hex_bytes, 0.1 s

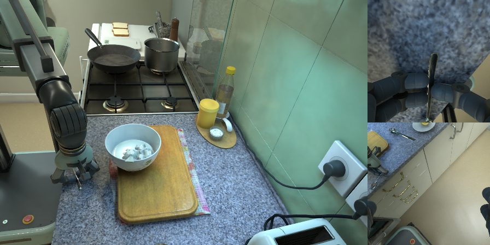R -595 250 341, 57 78 -25, -52 10 -85, 126, tips 0 -75 146, 12 74 147, -12 74 147. L -229 598 472, -10 98 14, -81 0 -58, 2, tips 0 11 129, 12 -8 130, -12 -8 131. Camera 600, 8 61 79, 99 -12 0

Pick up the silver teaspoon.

800800800800800800000800800800800800800800800800800800800800800800F7F80081A80E8007D480A8007E680E
